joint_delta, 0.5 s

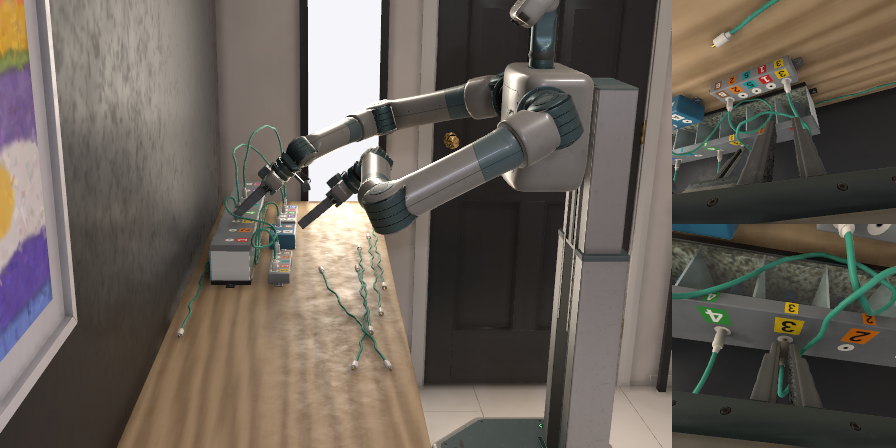R joints 72 37 -87 84 35 -54 65, 850 -245 142, 71 0 -70, 0 100 0, 12. L joints 65 18 -85 113 20 -86 77, 650 -46 175, 72 -19 -67, 26 97 0, 22. Torso joints 783. Base. Camera 589 2138 827, -1 -96 -29, -100 1 1

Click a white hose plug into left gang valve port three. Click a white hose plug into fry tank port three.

R487482492455532509471488 L500500501494503504498500 B500500500
